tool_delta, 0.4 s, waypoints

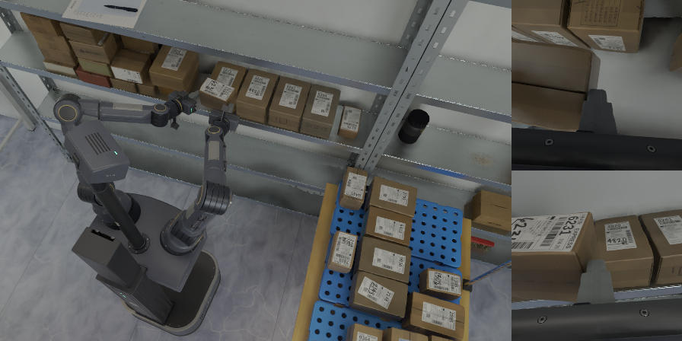R -71 1327 1030, 23 34 91, 96 6 -27, 0. L -209 1327 1096, 56 34 76, -82 7 57, 0. Base. Camera 2583, 2 87 49, 100 -2 0

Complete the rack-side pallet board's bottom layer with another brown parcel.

R501491499504500499501 L500492498503500500501 B501496494
